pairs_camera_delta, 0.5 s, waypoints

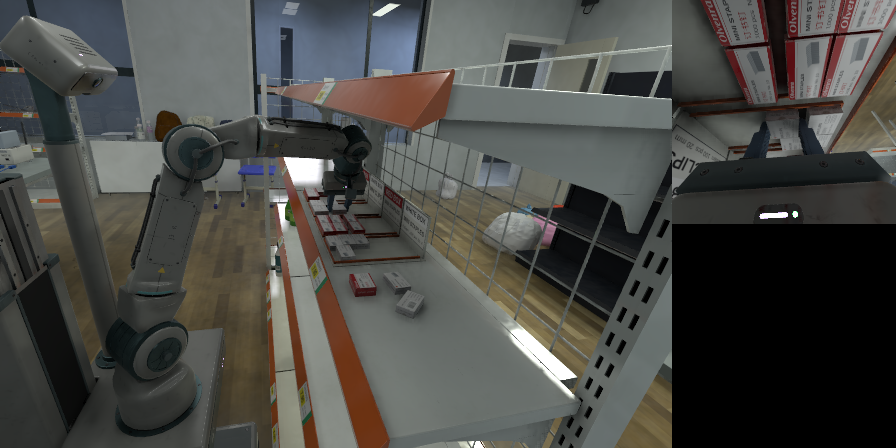R 6 -49 927, -16 63 76, -97 3 -23, 39. Base. Camera 1280, 5 -92 -38

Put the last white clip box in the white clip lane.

position x=+0 y=+0 z=+0 grip=+15 | base forward=+0 left=+0 turn_left=+0.0
